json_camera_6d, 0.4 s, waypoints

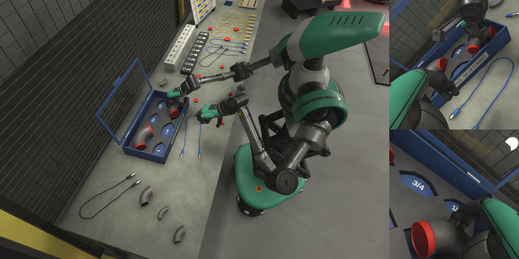R -105 -126 1293, 2 58 81, -93 -30 23, 39, tips 15 23 124, 26 77 126, 5 78 126, -10 43 56, -22 42 51. L 68 -32 1051, -1 60 80, 89 37 -27, 58, tips 15 -10 124, 23 -83 126, 6 -83 126, -10 -40 66, -22 -39 60. Base. Camera 1020, 0 -60 -80
{"right": {"position": [-0.105, -0.126, 1.293], "rotation": [-0.378, 0.759, -0.531, -0.926, -0.297, 0.234], "gripper": 0.039, "thumb": [0.015, 0.023, 0.124], "index": [0.026, 0.077, 0.126], "middle": [0.005, 0.078, 0.126], "ring": [-0.010, 0.043, 0.056], "little": [-0.022, 0.042, 0.051]}, "left": {"position": [0.068, -0.032, 1.051], "rotation": [0.455, -0.709, 0.539, 0.891, 0.367, -0.269], "gripper": 0.058, "thumb": [0.015, -0.010, 0.124], "index": [0.023, -0.083, 0.126], "middle": [0.006, -0.083, 0.126], "ring": [-0.010, -0.040, 0.066], "little": [-0.022, -0.039, 0.060]}, "base": [0.000, 0.000, 0.000]}

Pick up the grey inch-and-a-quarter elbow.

{"right": {"position": [-0.106, -0.122, 1.299], "rotation": [-0.357, 0.770, -0.529, -0.934, -0.282, 0.220], "gripper": 0.024, "thumb": [0.020, 0.060, 0.108], "index": [0.022, 0.056, 0.121], "middle": [0.006, 0.058, 0.121], "ring": [-0.010, 0.043, 0.056], "little": [-0.022, 0.042, 0.050]}, "left": {"position": [0.068, -0.033, 1.051], "rotation": [0.455, -0.709, 0.539, 0.891, 0.367, -0.269], "gripper": 0.058, "thumb": [0.015, -0.010, 0.124], "index": [0.024, -0.083, 0.126], "middle": [0.006, -0.083, 0.126], "ring": [-0.010, -0.040, 0.066], "little": [-0.021, -0.039, 0.059]}, "base": [0.000, 0.000, 0.000]}
